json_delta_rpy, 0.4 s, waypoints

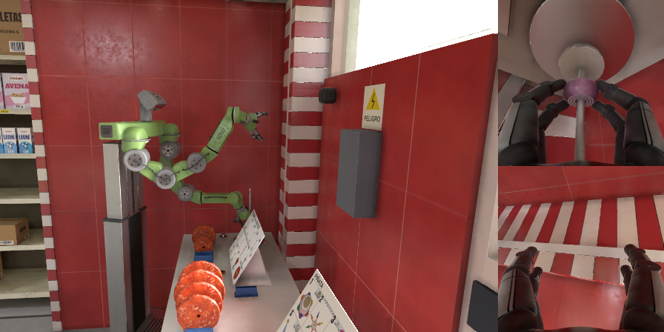R 648 179 772, 44 86 -26, 12 23 97, 126, tips 18 -74 147, 18 74 147, -18 74 147, -18 -74 147. L 553 353 104, 30 41 -86, -81 58 0, 44, tips 18 29 147, 18 -30 146, -18 -27 146, -18 27 146. Base. Camera 919 -1637 864, -18 97 -17, 98 19 1

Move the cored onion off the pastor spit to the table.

{"right": {"position": {"x": -0.4, "y": 0.0, "z": 0.2}, "thumb": {"thumb_x": 0.0, "thumb_y": 0.1, "thumb_z": 0.0}, "index": {"index_x": 0.0, "index_y": -0.1, "index_z": 0.0}, "middle": {"middle_x": 0.0, "middle_y": -0.1, "middle_z": 0.0}, "ring": {"ring_x": 0.0, "ring_y": 0.1, "ring_z": 0.0}}, "left": {"position": {"x": 0.3, "y": -0.1, "z": 163.9}, "grip": 0.23, "thumb": {"thumb_x": -0.3, "thumb_y": -10.0, "thumb_z": -2.4}, "index": {"index_x": 0.0, "index_y": 14.0, "index_z": -3.1}, "middle": {"middle_x": 0.0, "middle_y": 11.7, "middle_z": -3.2}, "ring": {"ring_x": 0.0, "ring_y": -11.6, "ring_z": -3.2}}, "base": {"forward": 0.1, "left": 0.1, "turn_left": 0.0}}
